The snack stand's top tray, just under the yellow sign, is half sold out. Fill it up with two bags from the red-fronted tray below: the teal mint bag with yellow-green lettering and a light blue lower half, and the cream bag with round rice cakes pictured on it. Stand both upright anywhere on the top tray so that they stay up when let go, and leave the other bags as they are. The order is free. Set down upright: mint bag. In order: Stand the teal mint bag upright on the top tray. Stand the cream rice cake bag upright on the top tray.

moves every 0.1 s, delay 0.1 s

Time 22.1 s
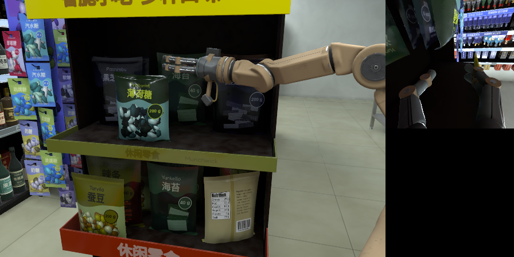C516 R492512438411490545455496411050t500468622i510532623m490532623e584508379

R515518467499503498500t500499500
R509523465499503498500i500501500
R505527465498503497500i500501500
R503530464498503497500
R501533464498503497500
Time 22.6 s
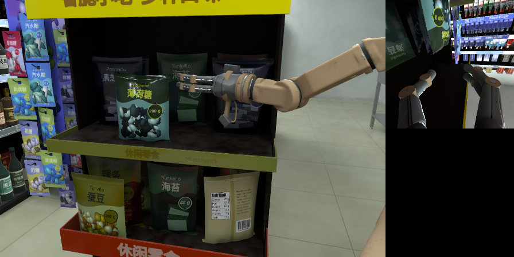C516 R501522420414494551449496414049t500468622i510531623m490531623e592502369

R500537464498503496500
R499540463498503496500
R498541464498503496500
R497543468498503496500
R499547474498503496500
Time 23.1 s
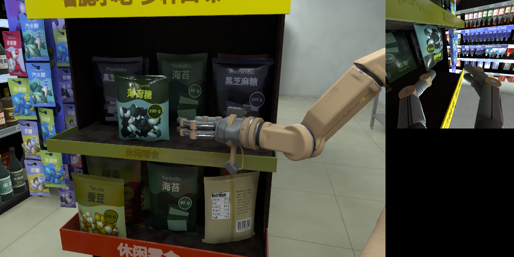C516 R502543401417501556444496417049t500468622i510531623m490531623e585504363

R501549481498503496500
R505550495498503496500
R508549509498503496500
R512543524498503496500
R514536535498503496500
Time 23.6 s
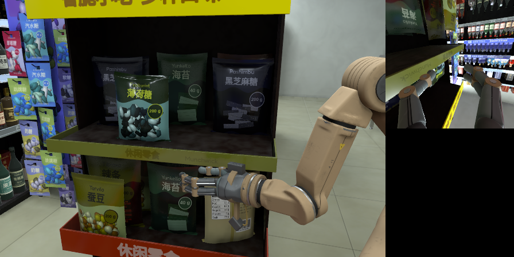C516 R504570395421509561438498421049t500468622i510531623m490531623e568515360

R515528539499503497500
R514521537499502497500
R510514527
R506508516500501499500
R503503507
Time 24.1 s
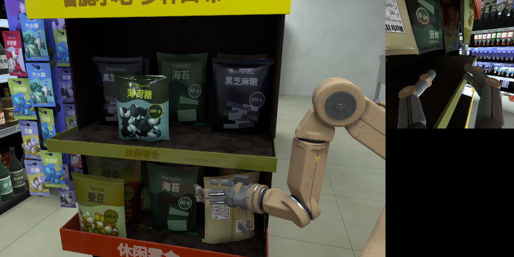C516 R511584413424514564436499423049t500468622i510531623m490531623e563524374

R500500502500501499500
hold
R499500499
R500501500t500497500i500503500m500503500
R503501504t500492500i500508500m500509500
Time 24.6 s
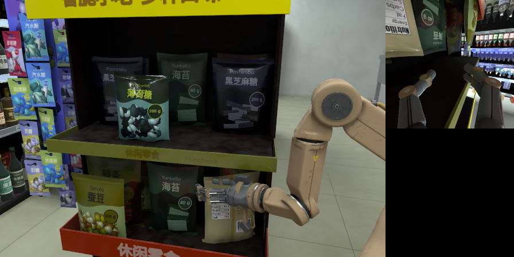C516 R512585415425514565435500424049t500468622i510531623m490531623e563524376

R506501510500501500500t500491500i500509500m500509500
R511501520501502500500m500507500
R516502528501502500500
R520501533500502500500
R521499534500503500500
